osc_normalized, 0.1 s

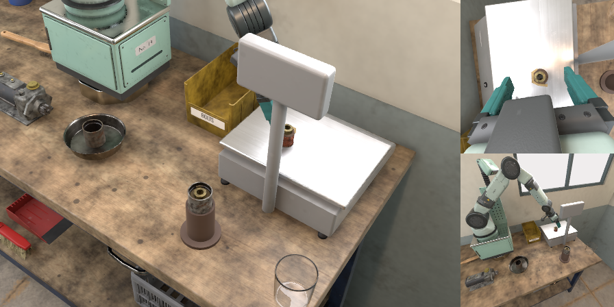R 25 560 1091, -4 47 -88, 100 8 0, 94. Camera 854 962 1835, -60 -40 -69, -57 82 3

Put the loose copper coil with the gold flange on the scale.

[0.002, 0.011, 0.041, 0.000, 0.000, 0.000, -1.00]
